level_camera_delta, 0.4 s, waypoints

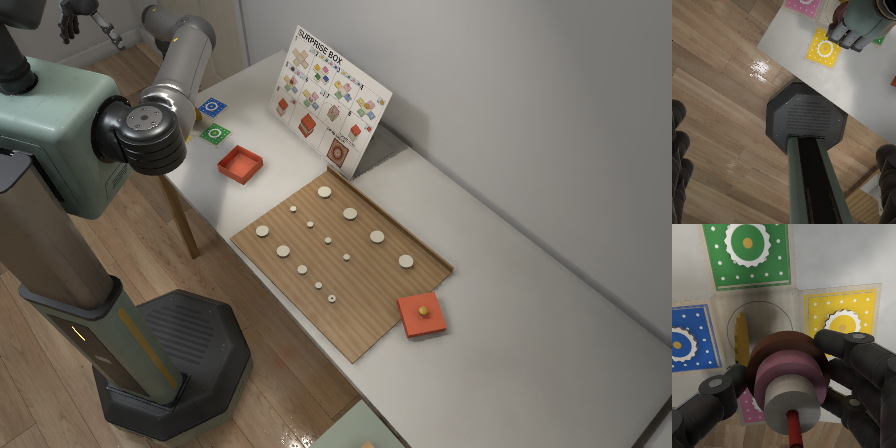R -475 1157 1271, -4 100 -5, -55 -6 -83, 52, tips 0 -33 145, 23 29 146, 0 37 147, -23 30 146. L -627 856 1193, 0 100 0, 95 0 -31, 126, tips 0 76 145, 23 -74 147, 0 -74 147, -23 -74 147. Base. Camera 1252, 1 82 58, 100 -1 0

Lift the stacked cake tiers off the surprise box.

R498493498500500500485t500512498i500497500m500488498r500497500 B500500500
